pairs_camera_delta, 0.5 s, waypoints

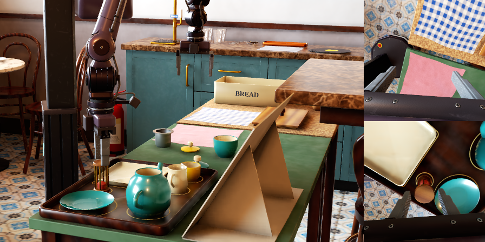R -207 94 1565, -2 97 23, 36 22 -91, 54. L 48 -184 2300, -2 97 23, 99 5 -12, 110. Base. Camera 557, 1 -97 -23

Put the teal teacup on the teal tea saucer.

R: position x=+62 y=-28 z=+60 rotation rx=+0.3 ry=+0.6 rz=+0.1 grip=+43 | L: position x=+0 y=+0 z=+1 | base forward=+0 left=+0 turn_left=+0.0
